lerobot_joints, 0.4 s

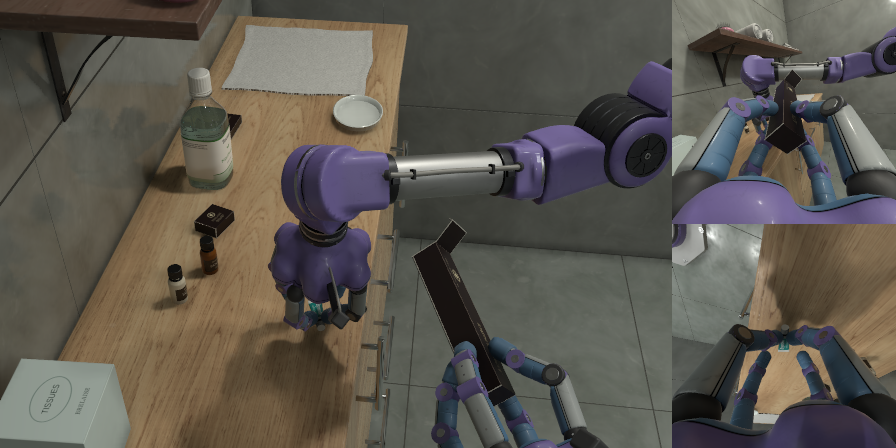R joints 46 -14 51 20 -123 91, 722 -160 54, 2 -22 -97, 74 -65 16, 40, tips 0 -15 177, 16 2 177, 0 44 185, -44 0 185. L joints 14 15 81 148 -100 70, 592 124 231, 14 -97 21, -82 0 57, 27, tips 0 26 179, 25 0 180, 0 -21 179, -26 0 180. Camera 815 658 873, -11 -77 -63, -99 15 0
{"right_j1.pos": 46.3, "right_j2.pos": -14.0, "right_j3.pos": 51.1, "right_j4.pos": 19.6, "right_j5.pos": -122.5, "right_j6.pos": 91.3, "right_grip.pos": 21, "right_thumb_x.pos": 0.0, "right_thumb_y.pos": -15.5, "right_thumb_z.pos": 177.1, "right_index_x.pos": 16.1, "right_index_y.pos": 2.4, "right_index_z.pos": 177.1, "right_middle_x.pos": 0.0, "right_middle_y.pos": 44.3, "right_middle_z.pos": 185.5, "right_ring_x.pos": -44.2, "right_ring_y.pos": -0.2, "right_ring_z.pos": 185.4, "left_j1.pos": 13.6, "left_j2.pos": 15.4, "left_j3.pos": 80.7, "left_j4.pos": 147.6, "left_j5.pos": -100.4, "left_j6.pos": 69.9, "left_grip.pos": 14, "left_thumb_x.pos": 0.0, "left_thumb_y.pos": 25.6, "left_thumb_z.pos": 179.2, "left_index_x.pos": 24.9, "left_index_y.pos": -0.1, "left_index_z.pos": 179.7, "left_middle_x.pos": 0.1, "left_middle_y.pos": -21.2, "left_middle_z.pos": 178.9, "left_ring_x.pos": -26.1, "left_ring_y.pos": 0.1, "left_ring_z.pos": 179.6}

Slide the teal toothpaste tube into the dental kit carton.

{"right_j1.pos": 45.5, "right_j2.pos": -8.4, "right_j3.pos": 63.8, "right_j4.pos": 29.4, "right_j5.pos": -126.6, "right_j6.pos": 64.9, "right_grip.pos": 19, "right_thumb_x.pos": 0.0, "right_thumb_y.pos": -12.6, "right_thumb_z.pos": 175.6, "right_index_x.pos": 9.9, "right_index_y.pos": -1.5, "right_index_z.pos": 174.0, "right_middle_x.pos": 0.0, "right_middle_y.pos": 44.4, "right_middle_z.pos": 185.4, "right_ring_x.pos": -44.3, "right_ring_y.pos": -0.2, "right_ring_z.pos": 185.3, "left_j1.pos": 13.6, "left_j2.pos": 15.4, "left_j3.pos": 80.7, "left_j4.pos": 147.6, "left_j5.pos": -100.4, "left_j6.pos": 69.9, "left_grip.pos": 6, "left_thumb_x.pos": 1.0, "left_thumb_y.pos": 16.6, "left_thumb_z.pos": 174.7, "left_index_x.pos": 12.0, "left_index_y.pos": 1.7, "left_index_z.pos": 173.7, "left_middle_x.pos": 0.6, "left_middle_y.pos": -12.5, "left_middle_z.pos": 174.9, "left_ring_x.pos": -15.1, "left_ring_y.pos": 2.9, "left_ring_z.pos": 174.6}
